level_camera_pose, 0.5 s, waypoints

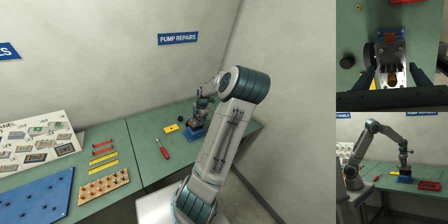R 213 568 569, 0 100 0, 44 0 -90, 76. Base. Head -20 41. Camera 726, 0 66 76, 100 0 0
R553642392500600500544500410076 B500500500 E500500

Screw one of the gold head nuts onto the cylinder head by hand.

R555628395500600500525500403076
